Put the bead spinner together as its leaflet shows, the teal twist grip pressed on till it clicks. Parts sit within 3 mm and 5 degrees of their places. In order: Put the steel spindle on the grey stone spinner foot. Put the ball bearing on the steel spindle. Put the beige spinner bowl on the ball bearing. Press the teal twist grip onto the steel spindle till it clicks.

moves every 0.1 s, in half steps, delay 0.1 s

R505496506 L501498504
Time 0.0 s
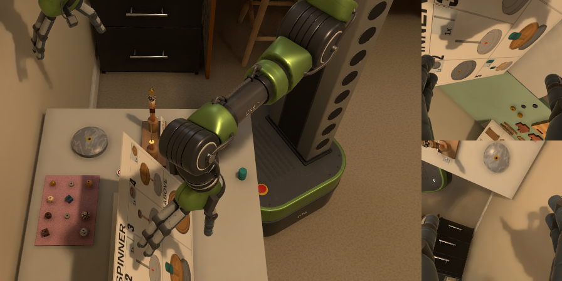C555 R432713465500600500415500447126t500425646i512574647m488574647e473623513 L497732358471588462578545544126t500575645i512426647m488426647e556674438

hold
hold
hold
hold
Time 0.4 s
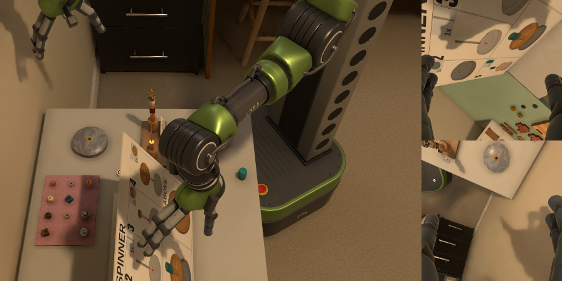C555 R432713465500600501415501447126t500425646i512574647m488574647e473623513 L497732358471588462578545544126t500575645i512426647m488426647e556674438

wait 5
R504500509
R505510514
R509528521500502500500
R511552531502502499500
R517578542503504498500
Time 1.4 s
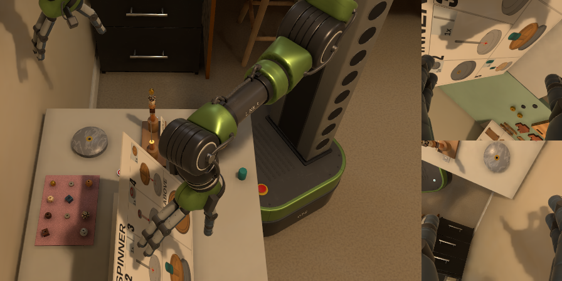C555 R432715466500600501415501447126t500425646i512574647m488574647e473625514 L497732358471588462578545544126t500575645i512426647m488426647e556674438

R523604556503504498500
R531626570504506495500e517610542
R539642584504508495500e522620549
R550656595505508494500e533632560
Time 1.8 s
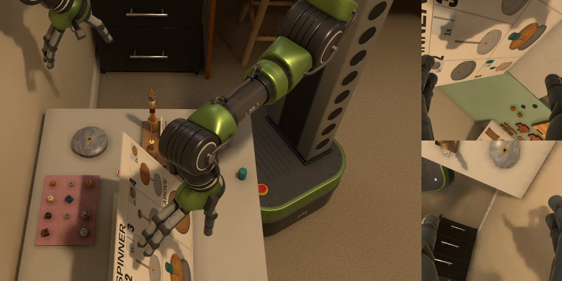C555 R435732473503600503414504449126t500425646i512574647m488574647e475641519 L497732358471588462578545544126t500575645i512426647m488426647e556674438

R561662607506508495500e541634567 L502496503
R574666617506508495500e549632574
R585662624506508495500e558628579
R593656628505508494500
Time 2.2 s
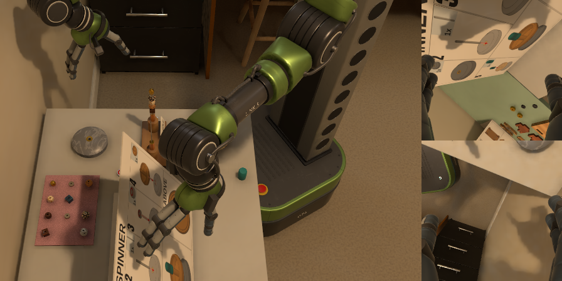C555 R444757489506600506412508453126t500425646i512574647m488574647e482662530 L497732358471588462578545544126t500575645i512426647m488426647e556674438

R598646629505510494500
R602632623505508494500
R601616616505508496500
R597598607505506496500
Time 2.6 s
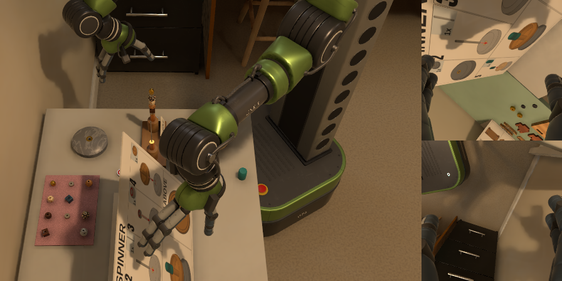C555 R459780508510599509410513458126t500425646i512574647m488574647e493678542 L497732358471588462578545544126t500575645i512426647m488426647e556674438

R589582596505506496500
R575564579
R560548562503504498500
R541530544
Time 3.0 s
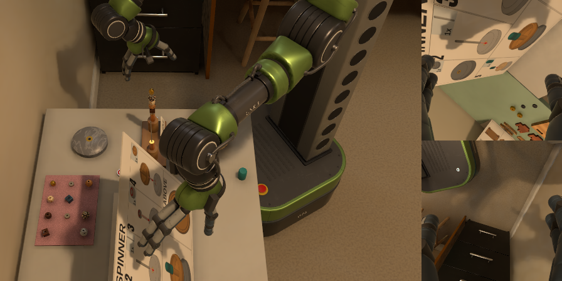C555 R472793522512599511409515461126t500425646i512574647m488574647e503687552 L497732358471588462578545544126t500575645i512426647m488426647e556674438

R524516525
hold
hold
hold
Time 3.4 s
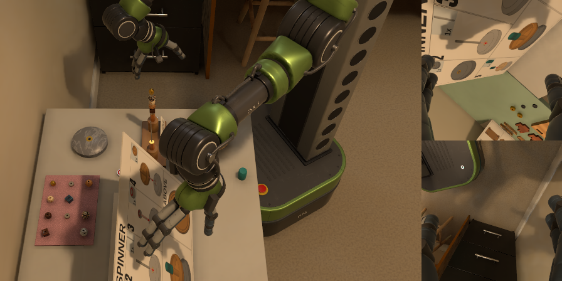C555 R476796526513599511409516462126t500425646i512574647m488574647e505688554 L497732358471588462578545544126t500575645i512426647m488426647e556674437

hold
hold
hold
R504496505
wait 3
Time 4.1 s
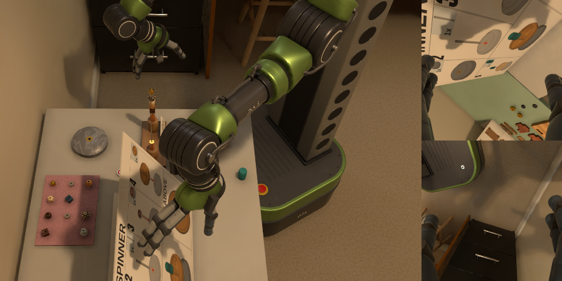C555 R476796526513599511409516462126t500425646i512574647m488574647e506689555 L497732358471588462578545544126t500575645i512426647m488426647e556674438

hold
R505506504497500502500 L514510515500512497500t500497500i500503500m500503500
R509514506496502505500 L527524529502524493500t500489500i500511500m500511500
R514528509493502510500 L553542553504542489500t500488500i500512500m500512500
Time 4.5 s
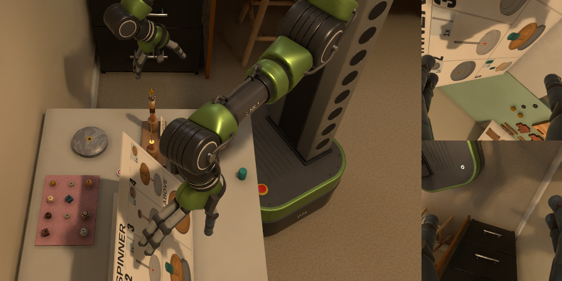C555 R476797527512599511409515462126t500425646i512574647m488574647e507689555 L499734359470588464580544541123t500571646i512431647m488431647e557675439

R521536511491500514500 L572554571507556487500t500489500i500511500m500511500
R529548515489500519500 L590562585508566484500t500489500i500511500m500511500
R535554519485498524500 L599562593509570483500t500489500i500511500m500511500
R540560522482500526500 L605560598508572481500t500489500i500511500m500511500
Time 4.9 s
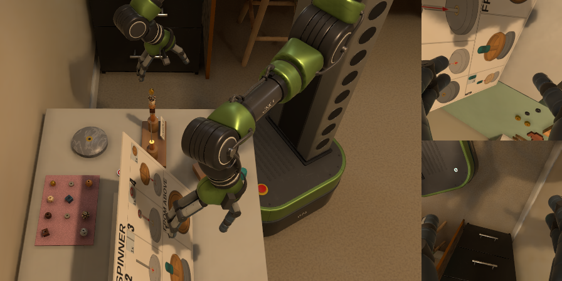C555 R480804528503600506408505461126t500425646i512574647m488574647e513692559 L510743371468592478592536515093t500556646i512446647m488446647e567685449

R544564524480498530500 L607556600508572481500t500489500i500511499m500511499
R546562528479498531500 L608552601510572480500t500489495i500511494m500511494
R550560530478498534500 L609548603510572480500t500489490i500512489m500512489
R551554534477500535500 L609546603511572479500t500488485i500513486m500513486
